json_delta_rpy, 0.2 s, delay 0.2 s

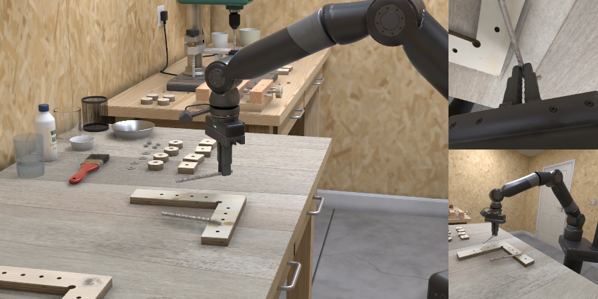R 627 376 918, 2 -1 -100, 100 -7 2, 6. Camera -787 1224 1454, 82 -49 -28, -51 -86 0

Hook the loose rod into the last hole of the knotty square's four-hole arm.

{"arm": {"position": {"x": 17.7, "y": 22.8, "z": -2.7}, "rotation": {"roll": 0.6, "pitch": -1.1, "yaw": 13.5}, "grip": 0.00}}
